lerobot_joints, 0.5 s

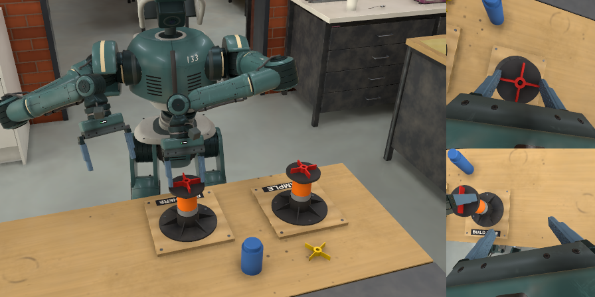R joints 70 57 -52 130 -105 94 42, 425 -192 215, 44 17 -88, 39 -92 1, 110. L joints 106 15 -103 104 -103 80 99, 474 7 164, 42 4 -90, 15 -99 2, 79. Torso joints 416. Base. Camera 1532 -48 921, -84 12 -53, 14 99 0
{"right_j1.pos": 69.8, "right_j2.pos": 57.2, "right_j3.pos": -51.6, "right_j4.pos": 130.4, "right_j5.pos": -105.3, "right_j6.pos": 93.5, "right_j7.pos": 42.4, "right_grip.pos": 100, "left_j1.pos": 105.5, "left_j2.pos": 15.0, "left_j3.pos": -102.6, "left_j4.pos": 103.7, "left_j5.pos": -102.7, "left_j6.pos": 80.3, "left_j7.pos": 99.4, "left_grip.pos": 71, "t1.pos": 415.5, "forward.pos": 0.0, "left.pos": 0.0, "turn_left.pos": 0.0}

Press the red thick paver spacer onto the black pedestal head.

{"right_j1.pos": 69.7, "right_j2.pos": 57.3, "right_j3.pos": -51.6, "right_j4.pos": 130.4, "right_j5.pos": -105.3, "right_j6.pos": 93.4, "right_j7.pos": 42.3, "right_grip.pos": 100, "left_j1.pos": 105.7, "left_j2.pos": 15.2, "left_j3.pos": -102.5, "left_j4.pos": 104.2, "left_j5.pos": -103.2, "left_j6.pos": 80.3, "left_j7.pos": 99.9, "left_grip.pos": 81, "t1.pos": 416.1, "forward.pos": -0.1, "left.pos": 0.0, "turn_left.pos": 0.0}
